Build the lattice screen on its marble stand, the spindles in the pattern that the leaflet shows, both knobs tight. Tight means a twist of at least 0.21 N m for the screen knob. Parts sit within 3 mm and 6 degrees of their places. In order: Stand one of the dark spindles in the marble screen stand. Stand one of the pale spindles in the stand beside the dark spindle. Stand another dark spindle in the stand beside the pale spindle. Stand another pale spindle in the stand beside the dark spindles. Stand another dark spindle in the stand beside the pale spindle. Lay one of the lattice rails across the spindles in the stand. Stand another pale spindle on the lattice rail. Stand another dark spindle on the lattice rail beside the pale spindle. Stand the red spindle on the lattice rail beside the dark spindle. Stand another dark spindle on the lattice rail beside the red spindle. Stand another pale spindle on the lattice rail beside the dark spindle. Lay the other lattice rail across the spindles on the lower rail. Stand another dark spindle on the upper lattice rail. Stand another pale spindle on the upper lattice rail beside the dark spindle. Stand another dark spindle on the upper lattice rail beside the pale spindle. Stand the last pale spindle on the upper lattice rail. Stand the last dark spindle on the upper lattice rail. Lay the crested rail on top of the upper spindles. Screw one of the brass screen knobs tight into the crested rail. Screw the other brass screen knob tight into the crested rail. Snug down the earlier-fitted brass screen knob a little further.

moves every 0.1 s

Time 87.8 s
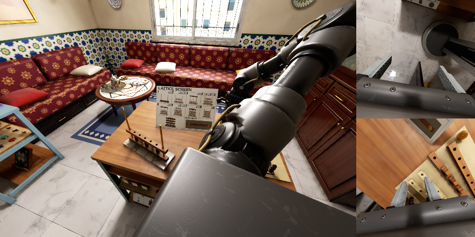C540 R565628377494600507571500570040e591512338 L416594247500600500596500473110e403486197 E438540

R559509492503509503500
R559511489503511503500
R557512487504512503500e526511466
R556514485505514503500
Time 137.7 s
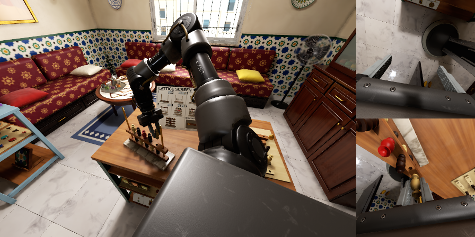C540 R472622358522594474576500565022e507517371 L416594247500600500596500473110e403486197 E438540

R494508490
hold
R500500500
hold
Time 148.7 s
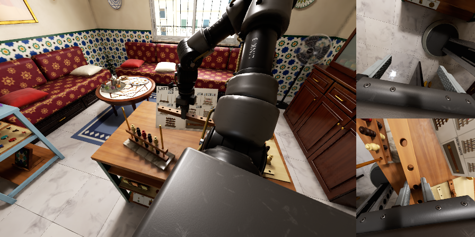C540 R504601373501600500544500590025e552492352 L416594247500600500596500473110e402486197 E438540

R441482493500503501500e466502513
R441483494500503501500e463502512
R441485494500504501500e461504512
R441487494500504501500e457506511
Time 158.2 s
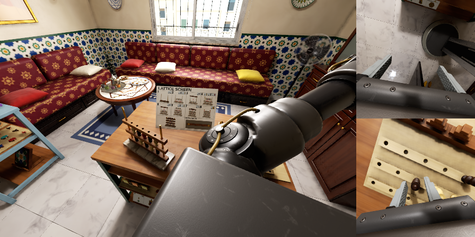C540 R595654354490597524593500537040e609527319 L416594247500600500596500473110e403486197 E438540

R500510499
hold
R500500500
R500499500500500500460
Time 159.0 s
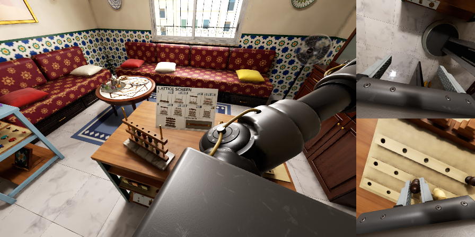C540 R595657354490597524593500537020e610529320 L416594247500600500596500473110e403486197 E438540

hold
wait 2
R500490500
R498480500
R489473503
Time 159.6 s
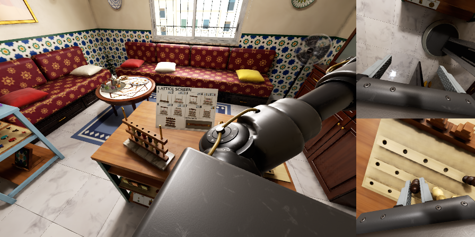C540 R594653354490597524593500537020e608526319 L416594247500600500596500473110e402486197 E438540

R477470507
R465469511
R458469514
R454471515e479476517
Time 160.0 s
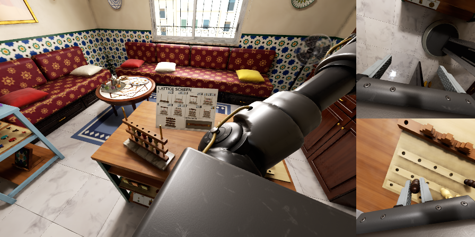C540 R583641358491597524593500536020e602515323 L416594247500600500596500473110e403486197 E438540

R452471515e478478518
R452472515e476479519
R451472515e473479520
R451474514e471481521
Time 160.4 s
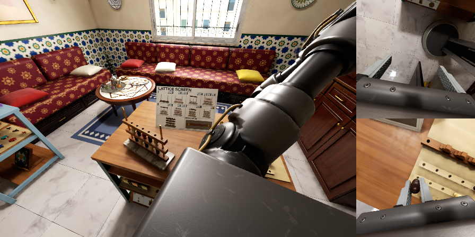C540 R564630365491597524593500536020e592506331 L416594247500600500596500473110e403486197 E438540

R449475515e469482522
R448477514e467485523
R447479514e466487523
R447480513
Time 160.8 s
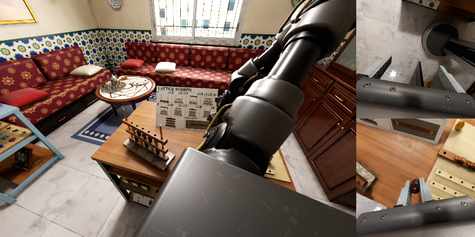C540 R543621370491597524593500536020e579499340 L416594247500600500596500473110e403486197 E438540

R446481514
R446483513
R445485512
R444486511
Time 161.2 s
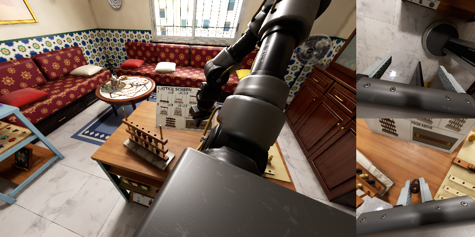C540 R522614376491597524593500536020e563495349 L416594247500600500596500473110e403486197 E438540

R443488511e451492517
R443489510e455497516
R443489509e460502516
R442489506e464506515
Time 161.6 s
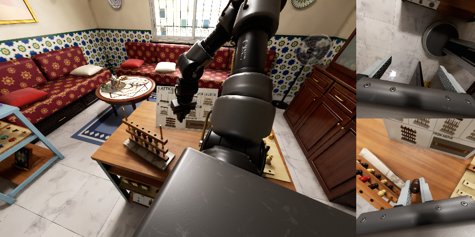C540 R500609380491597524593500536020e546494356 L416594247500600500596500473110e403486197 E438540

R442490505e461507514
R443491503e461509513
R443491501e460509511
R441492498e459512511
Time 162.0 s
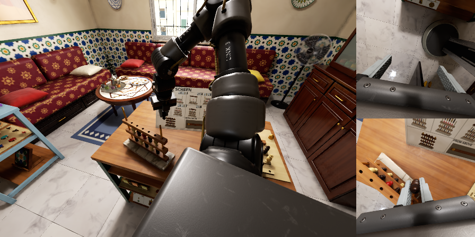C540 R477606381491597524593500536020e529497361 L416594247500600500596500473110e403486197 E438540

R441493496e459516511
R442495493e459518510
R443496492e457519508
R446497492e456516503
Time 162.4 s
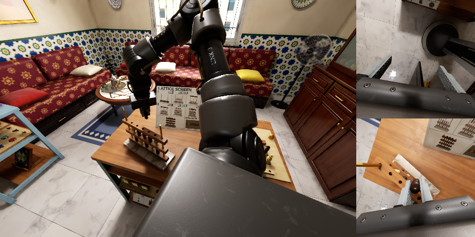C540 R454604380491597524593500536020e513503365 L416594247500600500596500473110e403486197 E438540

R449499492e458513499
R460503493e466513499
R473506496e476511499
R487505498
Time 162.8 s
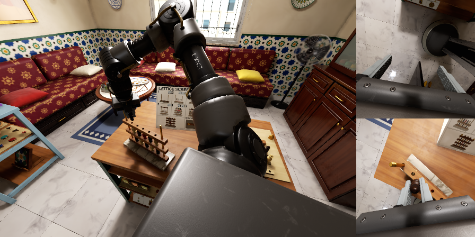C540 R438605377491597524593500536020e499509365 L416595247500600500596500473110e403486197 E438540

hold
hold
hold
hold
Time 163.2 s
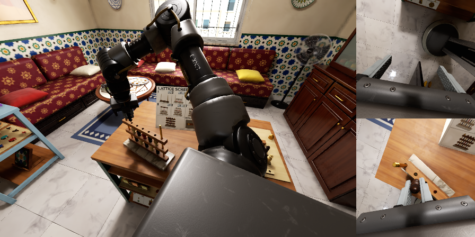C540 R436605377490596524593500536020e497509364 L416594247500600500596500473110e403486197 E438540

R497506507
R495511513
R495516512
R497515506
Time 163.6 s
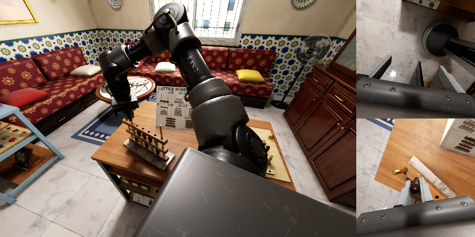C540 R435609380490597524593500536020e495512365 L416594247500600500596500473110e403486197 E438540

R500514501500500500500
R500511499
R500507499
R500503500
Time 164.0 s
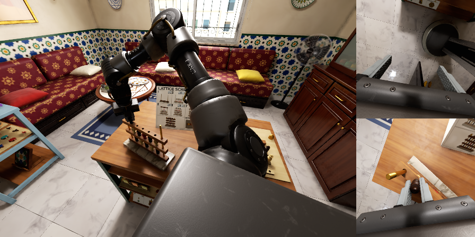C540 R435614381491597524593500536020e494514366 L416594247500600500596500473110e403486197 E438540

hold
hold
R500500500500500500516
hold
hold
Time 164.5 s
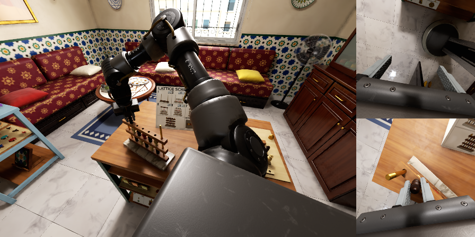C540 R435614381490597524593500536031e494514366 L416594247500600500596500473110e403486197 E438540

hold
hold
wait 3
R500489500
R501476500
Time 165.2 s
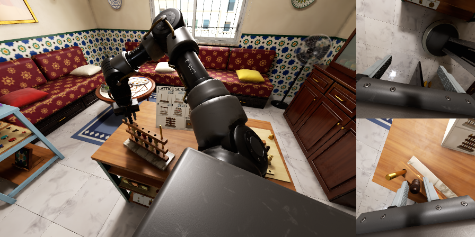C540 R435613381491597524593500536036e494514366 L416594247500600500596500473110e403486197 E438540

R505461501
R511453502499500500500
R519449505498500499500e529477495
R526450507e534479496
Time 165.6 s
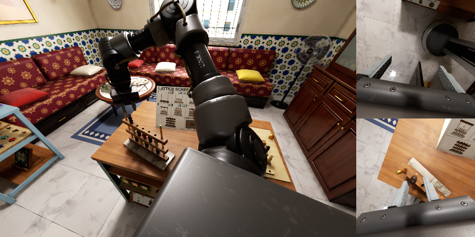C540 R439595382491597523593500536036e503505364 L416594247500600500596500473110e403486197 E438540

R533452509498500499500e538481496
R537456509498500499500e540483495
R544463509498500498500e544489496
R550473508498500498500e547490495
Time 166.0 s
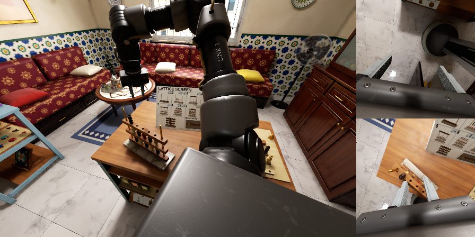C540 R453578385491598520593501537036e519498362 L416594247500600500596500473110e403486197 E438540

R555486506e550491493
R558497504498500499503e553495492
R560508501e554501492
R559514500e553506492
